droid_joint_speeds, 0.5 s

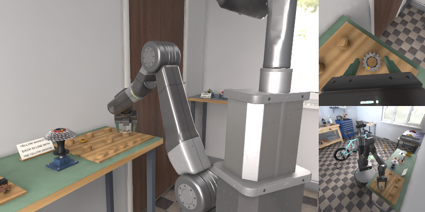R joints -18 32 85 -29 37 51, 675 76 33, 54 -12 -83, -23 -97 0, 74. Torso joints 254. Base. Camera -481 353 381, 91 -37 -19, -37 -93 0

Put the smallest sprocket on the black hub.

[0.00, 0.00, 0.00, 0.00, 0.01, 0.00, 0.55, 0.000, 0.000, 0.000, 0.000]
